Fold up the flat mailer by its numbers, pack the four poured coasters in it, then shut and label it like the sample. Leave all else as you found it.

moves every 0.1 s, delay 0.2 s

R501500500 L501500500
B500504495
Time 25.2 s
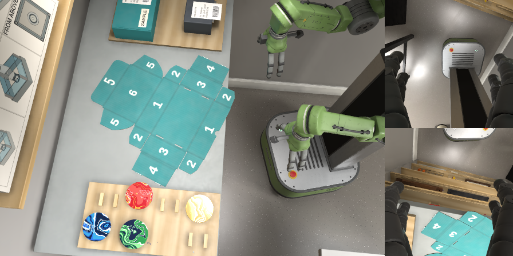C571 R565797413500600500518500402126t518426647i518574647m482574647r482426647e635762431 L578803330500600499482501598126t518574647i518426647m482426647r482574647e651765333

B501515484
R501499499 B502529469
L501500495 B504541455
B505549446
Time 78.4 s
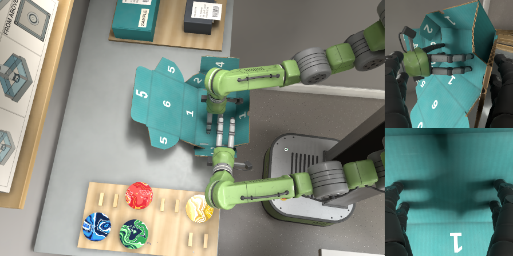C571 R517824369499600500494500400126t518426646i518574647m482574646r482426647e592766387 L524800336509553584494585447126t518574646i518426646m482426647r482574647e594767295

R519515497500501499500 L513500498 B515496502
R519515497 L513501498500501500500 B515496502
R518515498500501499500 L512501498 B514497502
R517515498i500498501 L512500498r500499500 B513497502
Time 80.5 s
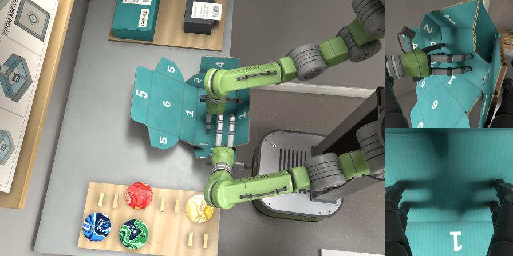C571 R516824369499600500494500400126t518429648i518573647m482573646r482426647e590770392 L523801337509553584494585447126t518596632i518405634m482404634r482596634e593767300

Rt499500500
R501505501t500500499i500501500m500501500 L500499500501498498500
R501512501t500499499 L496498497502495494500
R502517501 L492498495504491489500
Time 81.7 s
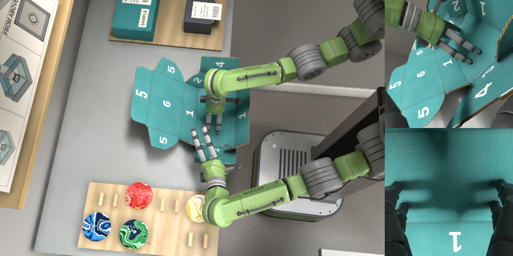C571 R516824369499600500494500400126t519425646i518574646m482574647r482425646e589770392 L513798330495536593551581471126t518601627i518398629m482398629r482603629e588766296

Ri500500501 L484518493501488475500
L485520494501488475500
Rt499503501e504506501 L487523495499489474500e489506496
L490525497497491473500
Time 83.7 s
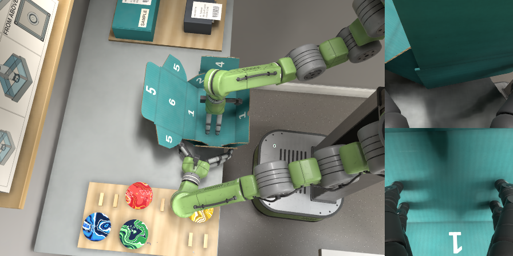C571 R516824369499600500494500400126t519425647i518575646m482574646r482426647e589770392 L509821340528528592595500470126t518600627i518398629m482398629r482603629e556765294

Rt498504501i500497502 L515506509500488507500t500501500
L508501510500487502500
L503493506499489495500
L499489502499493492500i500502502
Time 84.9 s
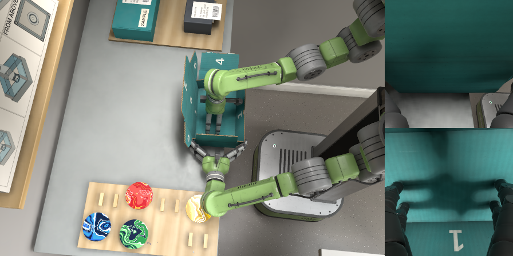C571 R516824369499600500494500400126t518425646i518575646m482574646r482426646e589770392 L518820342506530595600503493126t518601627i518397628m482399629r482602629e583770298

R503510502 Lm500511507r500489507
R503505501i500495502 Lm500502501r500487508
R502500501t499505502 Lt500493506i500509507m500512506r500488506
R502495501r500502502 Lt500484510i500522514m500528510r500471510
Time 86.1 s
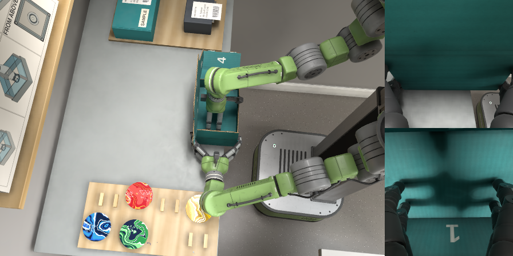C571 R517822369499600500494500400126t518427647i518573647m482574647r482427647e590769392 L518820343506530595600503493126t518582638i518416640m482421642r482584640e583770298

Li500525510
hold
R501500501 Li500524510r500453510
hold
R501499501t500502500i500498500m500498500r500501500
R502495502500500501500t500507500i500492500m500493500r500507500 Lt500491504
R503490503500500502500t500512500i500488500m500488500r500511500 Lr500452510
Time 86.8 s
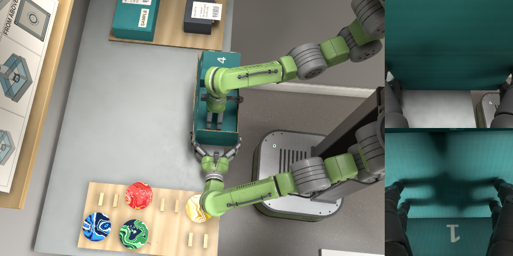C571 R517822369499600500494500400126t518426647i518574647m482574647r482426647e591769392 L518820343506530595600503493126t518582638i518415640m482421642r482584640e583770298

R503483504500500504500t500511500i500488500m500490500r500511500
R503479505500500505500t500509499i500489499m500490499r500510499 Li500524510
R504474506500500506500t500506499i500489499m500490499r500510499
R504471507501501506500t500505500i500488500m500490500r500511500 Li500523510r500451510
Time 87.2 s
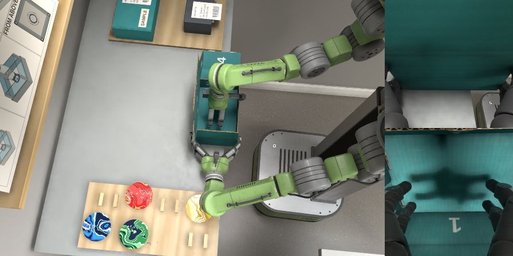C571 R517816370495600500494500400106t518439647i518561647m482562647r482438647e593768393 L518820343506530595600503493126t518582638i518415640m482421642r482584640e583770298

R504470509501500506500t500506500i500487500m500489500r500512500
R505471511501499507500t500507500i500487500m500488500r500512500
R504475516502496508500t500508500i500488500m500489500r500512500
R503479522503493508500t500508500i500495500m500488500r500511500 Lr500450510
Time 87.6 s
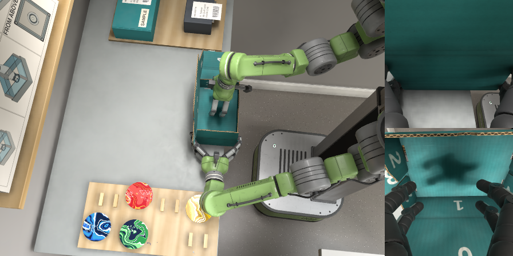C571 R519804374485599501494500400084t518446647i518546646m482549647r482452647e597766394 L518820342506530595600503493126t518582638i518415640m482421642r482584640e583770298

R502487528503490507500t500509500i500495500m500495500r500505500
R502494531504488507500t500509500m500495500r500504500 Li500523509
R501499532505488507500t500509500
R501500531505488506500t500504500i500492499m500490499r500510499 Lm500543507
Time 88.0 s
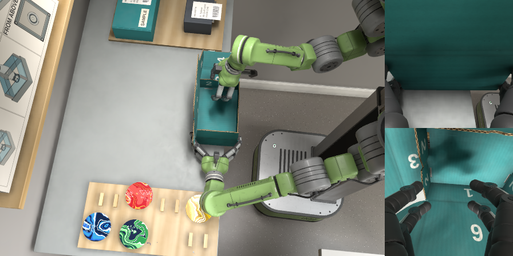C571 R519796384473596502506504400065t518457647i518538646m482538647r482462647e604767398 L518820343506530595600503493126t518582638i518415640m482421642r482584640e583770298

R498500527504489505500t500501500i500499500m500499500r500501500 Li500522509r500449510
R493500522503491504500t500502500 Li500521509m500543508
R490500513502495503500m500503500 Lt500492504m500542508
R489500505
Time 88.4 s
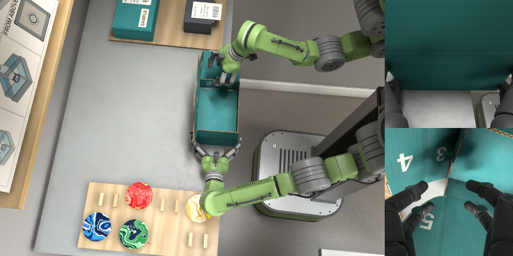C571 R518796396465593502523511403055t518462647i518533646m482533647r482467646e608772401 L518820343506530595600503493126t518582638i518415640m482422642r482584640e583770298

R488500502 Lr500448510
R487500501 Lt500491503
R488499501 L501501500499500501500i500520509
R491499501
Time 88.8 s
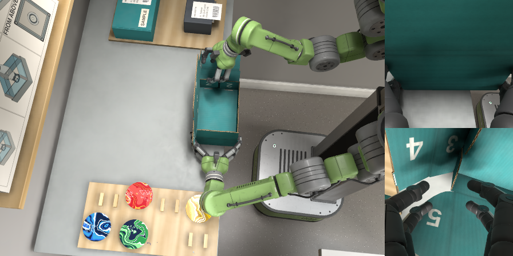C571 R512796399463593502525512404054t518464647i518535646m482535646r482465647e605773401 L518820343506530595600503493126t518582639i518415640m482422642r482584640e583770298

R502495500497502498500e494498501 Lt500492503r500447510
R514490499493505495500
R526485501489509492500
R533482504485511489500e510481507
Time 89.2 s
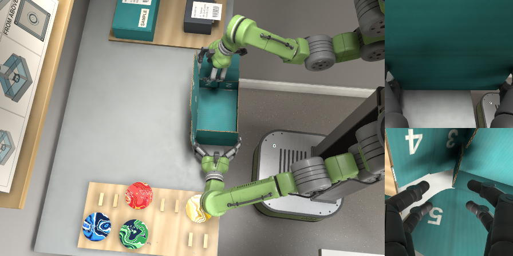C571 R511795399465594500523508403054t518464647i518535646m482535646r482465647e601772402 L518820343505530595600503494126t519581638i518415639m482422642r482584640e583770298

R527485513483508492500e506490510
R516492525484505497500e502499513 Lr500446510
R508497532485503500500e499504514 Li500520509
R504497534486502501500
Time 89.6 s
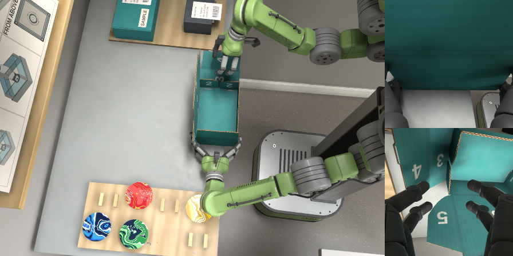C571 R522788402475595483510485402054t518464647i518535646m482535646r482465647e604766404 L518820342506530595600503493126t519582638i518415639m482422642r482584640e583769298

R504498534488501502500
R504498532488501502500 Lt499493504
R503499526490502502500 Lm500543508r500445510
R502499520493501502500 Li500519509
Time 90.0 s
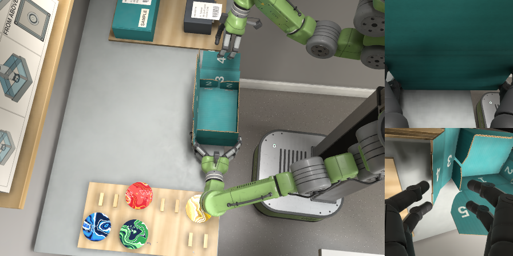C571 R524787417472589464508465407054t518464647i518535646m482535646r482465647e604766411 L518820343506530595600503493126t519582638i518415639m482422642r482584640e583770298

R502499511496501501500
Lt500492503
hold
Lt500493503r500444510
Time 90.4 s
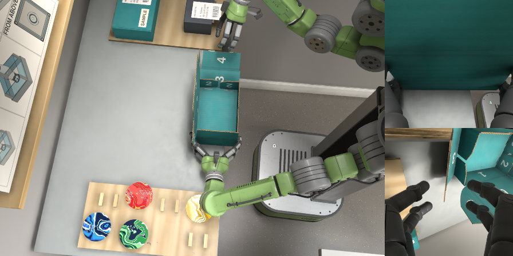C571 R524787424470585456507456410054t518464647i518535646m482535646r482465647e604765415 L518820342506530595600503493126t518582639i518414639m482421642r482584640e583770298

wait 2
Lt500493503
hold
Li500519509r500443510
hold
Li500519508
Lr500443509
R502502503t500504500i500496500m500496500r500505500 Li500518508
R505508512500499501500t500510500i500490500m500490500r500510500
R509515521497499502500t500512500i500488500m500488500r500512500 Lr500442510
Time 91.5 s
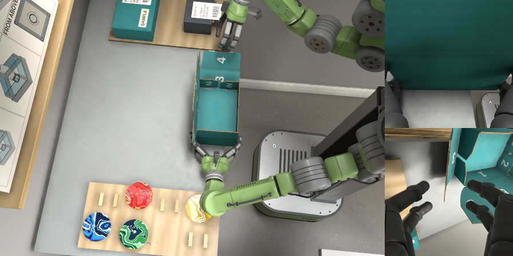C571 R524787423470585457507456410054t518464647i518535646m482535646r482465647e604765415 L518820343506530595600503493126t518582638i518414639m482421642r482584640e583770298

R511521524492498503500t500508500i500492500m500492500r500508500 Lt500494503m500544508
R511525520487495504500t500506498i500491498m500491498r500510497
R509525512482493503500t500501500i500500501m500499500r500501500
R507524505479492502500t500503499i500497499m500496499r500504499 Lr500441509
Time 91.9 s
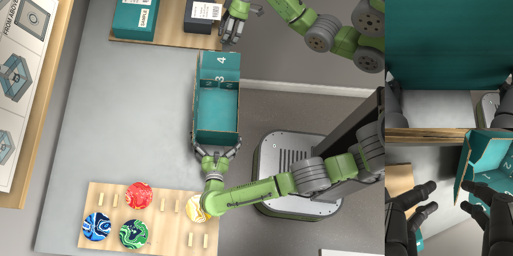C571 R527793431469581451510452413033t518476647i518525646m482525646r482475647e605767418 L518820343506530595600503493126t518582638i518415639m482421642r482584640e583770298

R505523501479493502500t500511497i500484495m500484495r500516495 Li500516507
R505520501481494503500t500501501i500499501m500499501r500501501 Lt500494502
R504515501485495502500t500506499i500490498m500491498r500509498
R503512497489496499500t500495502i500507503m500508503r500492503
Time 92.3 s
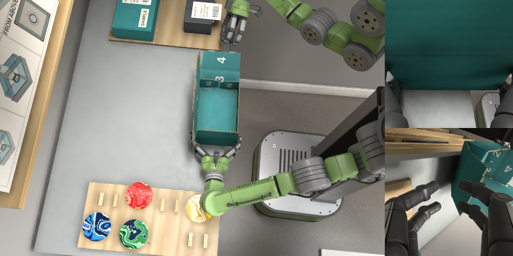C571 R530803433473561426521429433022t518481645i518519645m482518645r482482645e602768426 L518820343506530595600503493126t518582638i518414639m482421642r482584640e583770298

R503513490492497494500
R502512484494498490500i500507502m500507502 Lr500440509
R498504479495499487500
R496494478496500487500
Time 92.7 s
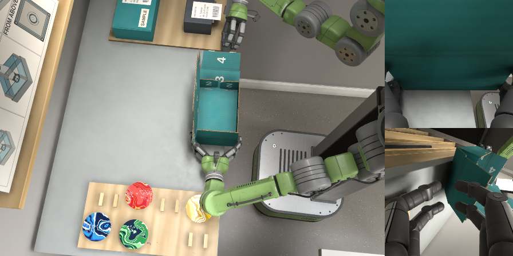C571 R532809432479546414523417450020t518481646i518517646m482518646r482483646e598767431 L518820343506531595600503493126t518582638i518415639m482421642r482584640e583770298

R494486478498500488500
R493486478499500491500 L501500500
R491493476498500495500
R490500475497500498500 Lr500439509
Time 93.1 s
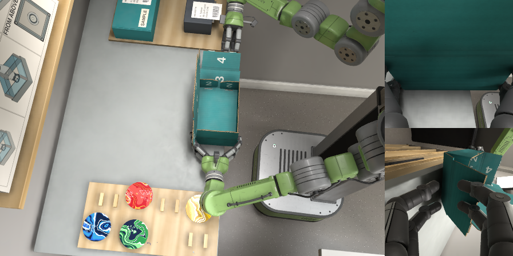C571 R530808422489544411507411455025t518479646i518520647m482521646r482480646e594763429 L518820343506531595600503493126t518582638i518415639m482421642r482584640e583770298

R489503475497500500500 Li500515508
R490503474
R492503473498500501500 Lm500545508
R494503474
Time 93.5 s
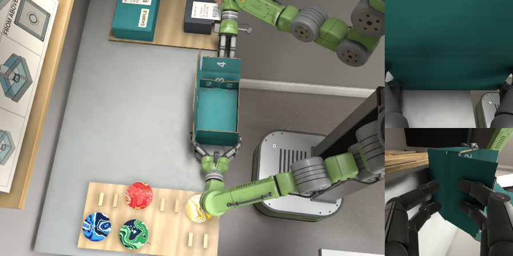C571 R526807412491542410503409458025t518479646i518520647m482521646r482480646e593765425 L518820343506531595600503493126t518582638i518414639m482421642r482584640e583770298

R496505475 Li500516508
R499508479
R501512488i500501500 Lt500496502
R501517495 Lr500439509
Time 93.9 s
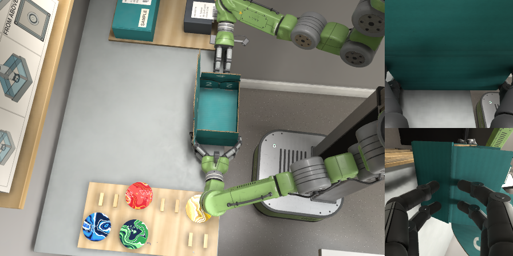C571 R523809400491540409503409459025t518479646i518520646m482521647r482480646e594769420 L518820343506531595600503493126t518582638i518413639m482421642r482583640e583770298

R501519497500500500500
R502517498m500498500
Ri500490500m500494499
R502508495505500498500i500485499m500489499 Li500516508
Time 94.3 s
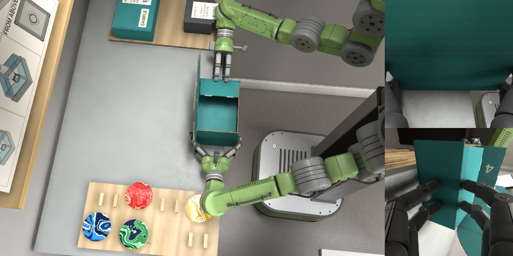C571 R522813398491539408504408461034t518479646i518530647m482527647r482480646e594771420 L518820342506531595600503493126t518582638i518413639m482421642r482583640e583769298

R502500493512500498500i500481498m500486498
R502495492519501498500i500479498m500484498
R502495490524502497500i500479497m500485497
R502499490528502497500i500481497m500488498
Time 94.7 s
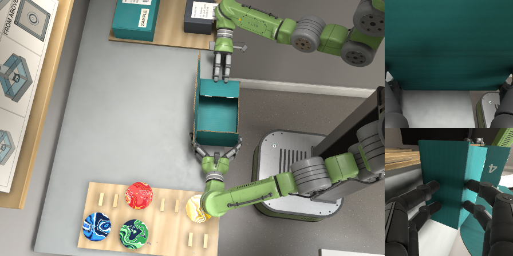C571 R522813398491544410504410456036t518479646i518531647m482528648r482480646e594771419 L518820342506531595600503493126t518582638i518413639m482421642r482583640e583770297

R502504491530502498500i500484497m500491498
R502509492531503499500i500486497m500493499
R502513493531503499500m500495499
R502514495531503500500m500496500 Li500515507
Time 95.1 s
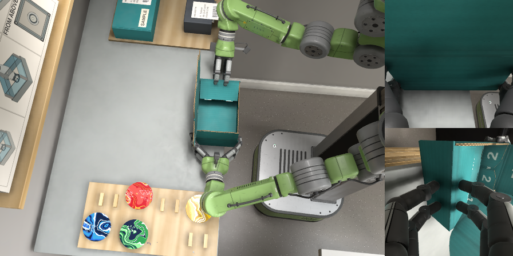C571 R522810396490573433500433426026t518479646i518521646m482518646r482480646e600769412 L518820342506530595600503493126t518582638i518413639m482421642r482583640e583770298

R501512497530503501500i500491498m500498500
R501510497529504502500m500500501
R501510497526504502500i500497499m500505501 Lt500496502m500546508
R501508497520503501500i500499500m500506501
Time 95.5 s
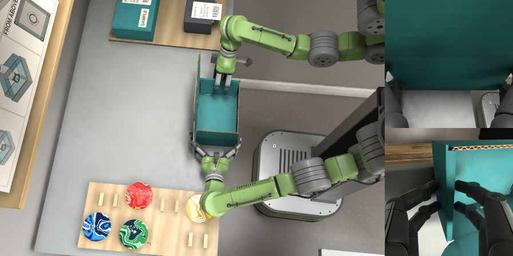C571 R522816394487595472496471404019t518479646i518514645m482514645r482479647e605771404 L518820342506530595600503493126t518582638i518413639m482421642r482583640e583770298

R501503499510501501500i500501500
Ri500502500
Ri500503500
R501500501500500500500i500504501m500501500 Li500514507
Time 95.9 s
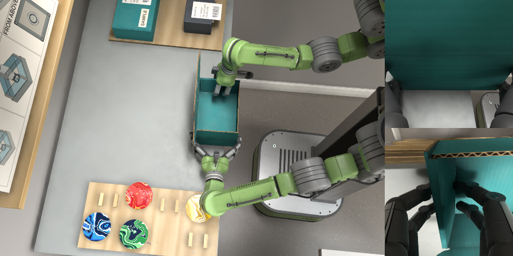C571 R522819393485599501492500400019t518479647i518513645m482519647r482479647e607773401 L518820342506530595600503493126t518582638i518413639m482421642r482583640e583770298

Ri500504501
R501500501t500504500i500501501m500496500r500504500
R501500502t500505500i500500501m500495500r500505500
R501501503t501500500m500495500r500505500
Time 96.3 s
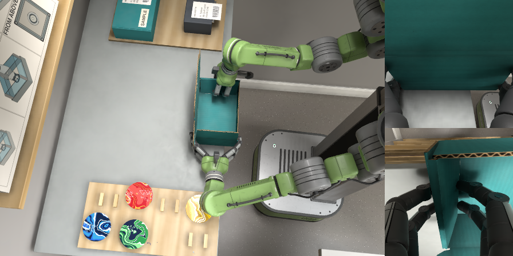C571 R522819393485599501492500400024t518479647i518519646m482521647r482479647e607773401 L518820342506530595600503493126t518582638i518413639m482421642r482583640e583770298

R501501504t500502499i500496499m500497499r500503499
R501500504t500512495i500480492m500482492r500518492
R501500504t500523490i500467483m500468483r500530484 Lt500497501
R501500504t500525487i500464478m500464478r500534479
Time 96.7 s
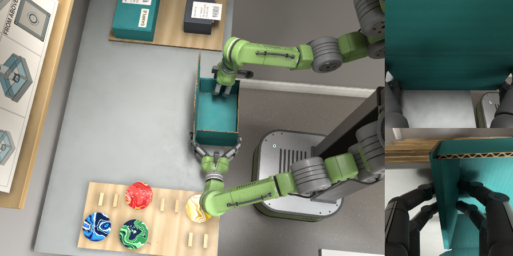C571 R522819394485599501493500400023t519481646i518520647m482518647r482483647e607773401 L518820342506530595600503493126t518582638i518413639m482421642r482583640e583770298

Rt500519489i500474484m500472483r500530482 Li500513506
Rt500518490
Rr500528483
hold
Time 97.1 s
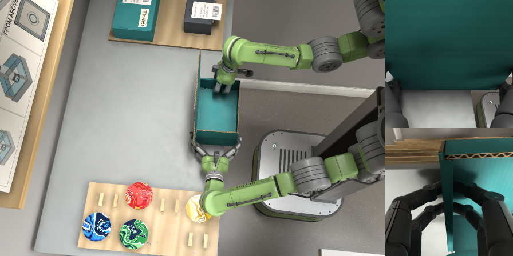C571 R522819395485599501493500400003t519490643i518509643m482509643r482490643e607774401 L518820343506530595600503493126t518582638i518414639m482421642r482583640e583770298

R501501501 Lm500547508
R501502501
R501502500
R501502500
hold
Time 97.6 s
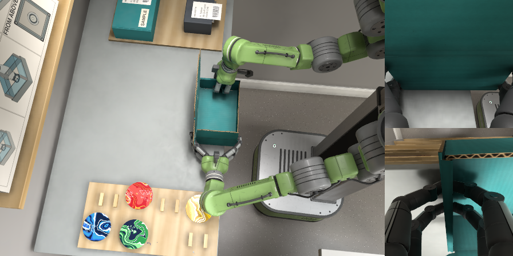C571 R522820396484599501493500400003t519490643i518509643m482509643r482490643e607774401 L518820343506531595600503493126t518582638i518414639m482421642r482583640e583770298

hold
Lt500498501i500508505m500531508r500460511
Lt500499500i500502501m500507503r500491504
Lt500501500i500499500m500499500r500501500
Lt500502498i500500499m500499499r500501499
R501502500 Lt500503498i500499499m500499499r500501499
hold
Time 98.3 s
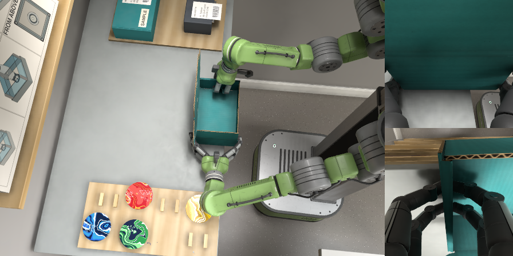C571 R522820395484599501493500400003t519490643i518509643m482509643r482490643e607774401 L518820343506531595600503493126t518583637i518411637m482418641r482586639e583770298

hold
Lt500499501
Ri500475486 L500499499t500497502i500502501m500501500
L500498494499500499500t500496503
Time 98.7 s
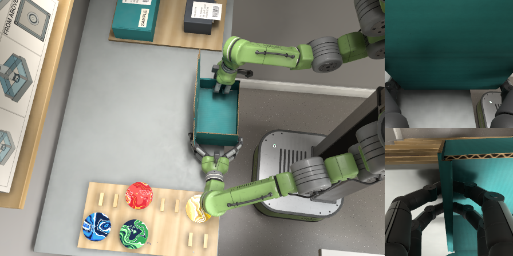C571 R522820395484599501493500400003t519490643i518509643m482509643r482490643e607774401 L518820342506531595600503493126t518585635i518410636m482417640r482587638e583770298

L499497487
L497496479499500499500t500497502
L497495473498501498500t500497501
L497493468496501499500
